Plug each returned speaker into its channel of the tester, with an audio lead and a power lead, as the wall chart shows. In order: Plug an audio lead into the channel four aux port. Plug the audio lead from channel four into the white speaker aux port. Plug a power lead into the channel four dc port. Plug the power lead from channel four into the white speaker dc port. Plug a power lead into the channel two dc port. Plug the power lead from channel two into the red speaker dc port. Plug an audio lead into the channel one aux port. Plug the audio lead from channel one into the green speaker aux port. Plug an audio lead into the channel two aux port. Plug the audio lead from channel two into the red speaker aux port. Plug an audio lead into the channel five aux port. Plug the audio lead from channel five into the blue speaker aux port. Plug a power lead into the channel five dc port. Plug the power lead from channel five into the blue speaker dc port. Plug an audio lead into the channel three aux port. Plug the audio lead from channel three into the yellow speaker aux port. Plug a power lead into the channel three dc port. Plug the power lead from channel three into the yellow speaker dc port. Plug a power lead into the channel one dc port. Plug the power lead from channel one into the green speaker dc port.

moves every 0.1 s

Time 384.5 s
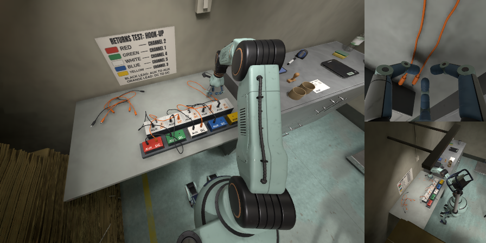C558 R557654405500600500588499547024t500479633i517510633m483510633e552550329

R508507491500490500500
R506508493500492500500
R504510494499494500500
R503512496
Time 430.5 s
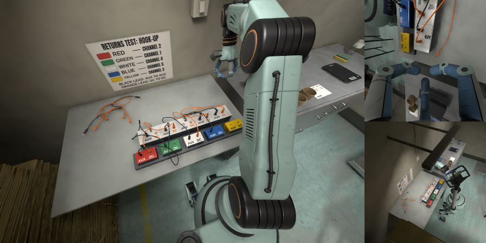C558 R561604381513592463508536593023t500481633i517510633m483510633e550536319

hold
hold
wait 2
B500504500
B499511500
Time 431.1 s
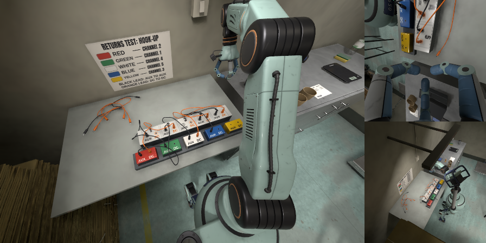C558 R561604381513592463508536593024t500480633i517510632m483510633e550536319

B498520500
B498526500
B498529500
B498530500
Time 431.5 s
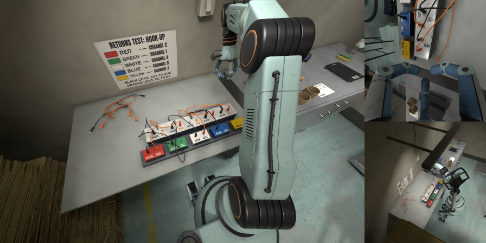C558 R561604381513592463508536593024t500480633i517510632m483510633e550536319

B497528500
R500500500 B498523500
B499517500
B499508500
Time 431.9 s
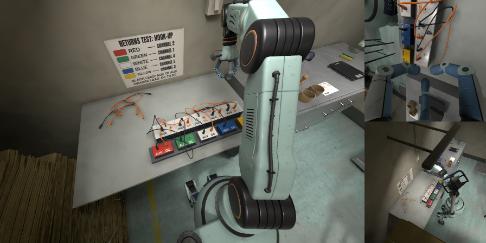C557 R561604381513592463508536593024t500480633i517510632m483510633e551536319

hold
hold
hold
hold
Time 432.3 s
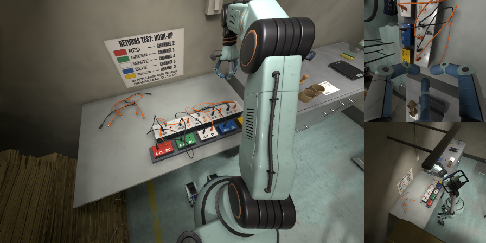C558 R561605381513592463508536593024t500480633i517510632m483510633e550536319

hold
hold
R504504501500502499500
R507509502501505498500
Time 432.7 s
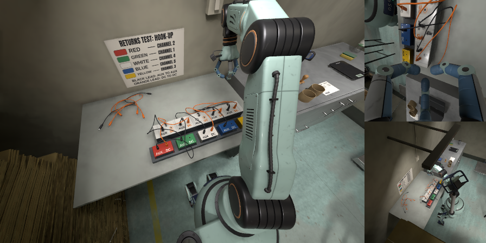C558 R561605381513592463509536593024t500480633i517510632m483510633e550537319

R509511502501508497500
R509510501502510496500
R510511502502512495500
R510512503503514495500
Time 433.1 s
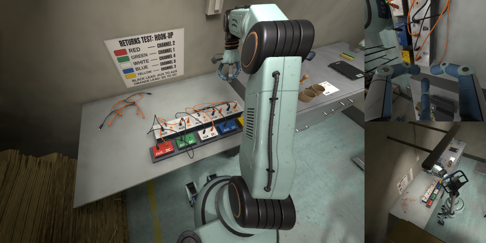C558 R565610382513592463525533591024t500480633i517510632m483510633e552538321

R511513503503516494500
R512513502503516494500
R512514502503516494500
R512514503503516494500
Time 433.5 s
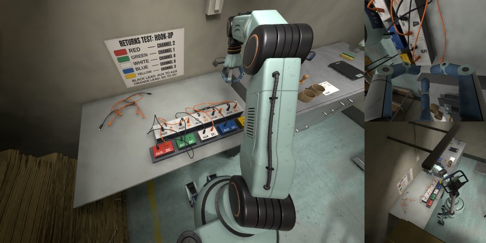C558 R570616383512592464548526583024t500480633i517510632m483510633e554540322

R512514503503516494500
R512514502503516494500
R511514502503515494500
R512514503503515494500
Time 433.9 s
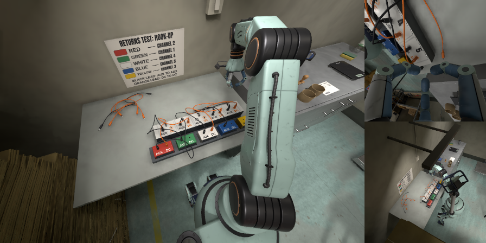C558 R575621384512593464567519572024t500480633i517510632m483510633e557542324

R512513503503516494500
R512513503503516494500
R511513502503515494500
R510512502503514495500
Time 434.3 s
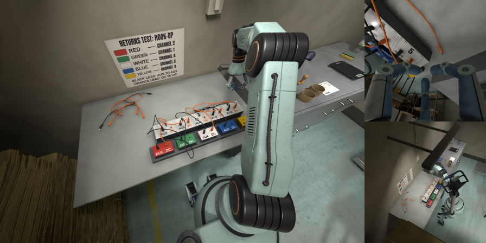C558 R581628386512593465585508552024t500480633i517510632m483510633e559545326

R509511502503512496500
R509511502502510496500
R510512502
R511512503
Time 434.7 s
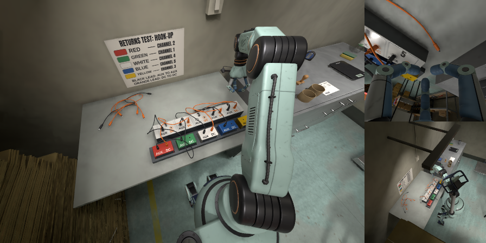C558 R585632386512593466592503540024t500480633i517510632m483510633e561548327

R507508502
hold
R500500500501500500500
hold
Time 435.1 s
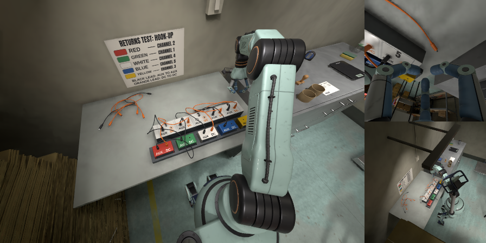C558 R586634387512593466592503540024t500480633i517510632m483510633e562549328

hold
R498508500
R496517500
R495523500
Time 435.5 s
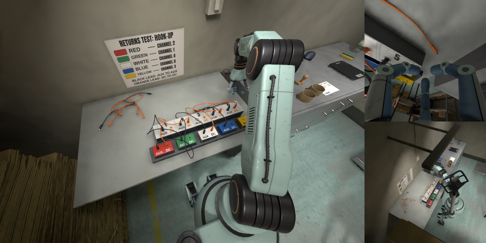C558 R586638387512593466592503540024t500480633i517510632m483510633e562550329

R494526501
R493529500
R493529500
R494527501500501500500
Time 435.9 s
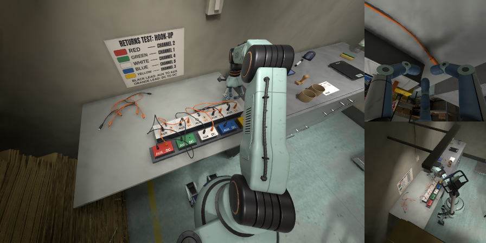C558 R583648387512593466592503540024t500480633i517510632m483510633e561555331

R496524501
R497520500
R498516500
R499513500
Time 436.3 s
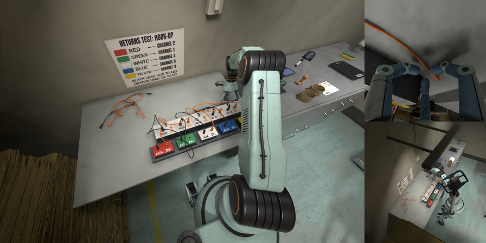C558 R582659387512593466592503539024t500480633i517510632m483510633e561560334

R500509500
R500507499
Ri503501502
Ri504501503
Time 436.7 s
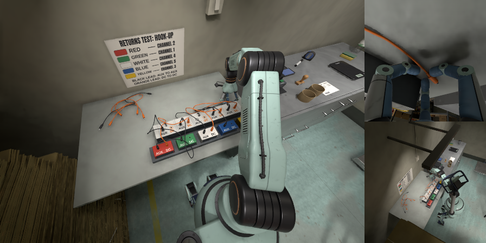C557 R582660388512594468592502539022t500480633i514509630m483510633e561560334

Ri504501504
Ri505501504
R501506498i505501505
R501507498i506501505
R500508498i507501505
hold
Ri508502505
Ri509502505
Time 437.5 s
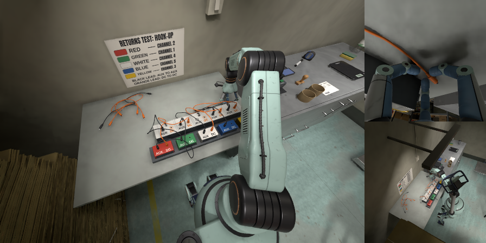C557 R582660389512594469592501539022t500480633i514509632m483510633e561559334

Rt500505500i501498503m504497500
Ri499498502
R500509498t500505500i498498501m505497500
R500510497t500505500i497497501m505498500
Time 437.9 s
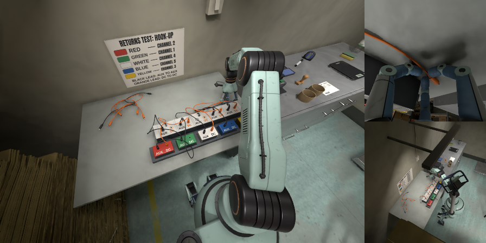C558 R582660389512594469592501539014t500485633i512508632m486508633e561560334

R500511496t500504500m505498500
Rt500504500i499497502m505497500
R501511496t500505500i504500503m505497500
Rt500505499i504500502m506497499
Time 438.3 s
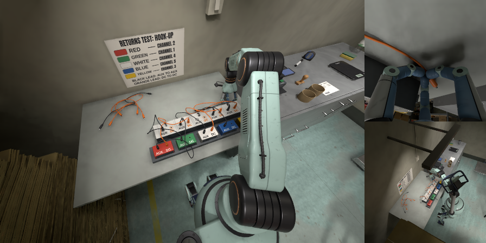C557 R582661389512594469592501539003t500491633i507507630m491504634e561560334

R500511495t500505500m506498499
Rt500505500m506498499
Rt500505500i506501504m506497499
Rt500506499m506496498
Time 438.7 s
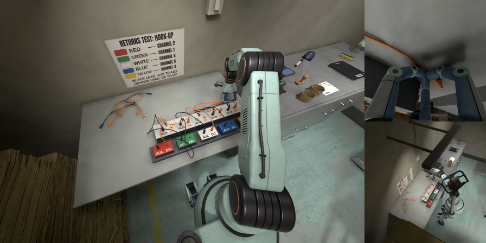C557 R581661389512594469592501539000t500495633i507508629m494505635e561560335

Rt500501499i505500504m503497497
Rt500507494i497495498m511492490
Rt500513489i490491492m518488482
R501507496t500517486i486488488m523486476
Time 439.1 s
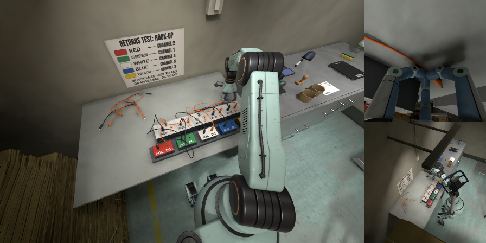C558 R581661389512594469592501539000t500495633i506507627m495504633e561560334

R501503495t500517486
R501498496
R501492497
R500486499i486489487
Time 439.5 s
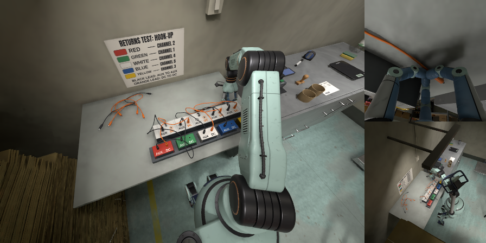C558 R582658388512594467592502539000t500496633i507506629m495504633e561559334

R500481500t500513489i489491491m519488483
R500481500t500514489m519488482
R500483500t500515488i487490489m521487480
R500490500t500516486i485489486m522486477
